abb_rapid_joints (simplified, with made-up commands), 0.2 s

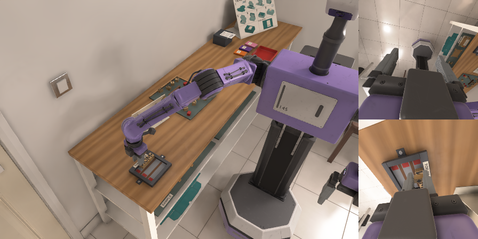R joints 109 8 -39 68 60 -64 -27, 543 -510 80, -1 0 -100, -9 -100 0, 24. L joints 146 8 26 56 19 -117 55, 574 191 469, 0 0 -100, 0 -100 0, 94. Torso joints 780. Base. Camera 1018 36 1033, -58 -40 -71, -57 82 0
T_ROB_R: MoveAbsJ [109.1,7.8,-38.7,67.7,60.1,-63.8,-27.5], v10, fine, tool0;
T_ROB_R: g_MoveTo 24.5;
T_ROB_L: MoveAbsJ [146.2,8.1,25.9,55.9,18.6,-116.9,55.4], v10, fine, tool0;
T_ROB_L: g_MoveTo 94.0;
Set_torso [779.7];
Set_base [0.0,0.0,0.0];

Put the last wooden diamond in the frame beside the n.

T_ROB_R: MoveAbsJ [106.6,8.7,-37.3,64.4,59.5,-62.8,-30.5], v100, fine, tool0;
T_ROB_R: g_MoveTo 19.4;
T_ROB_L: MoveAbsJ [146.4,8.2,25.9,56.1,18.6,-116.8,55.4], v10, fine, tool0;
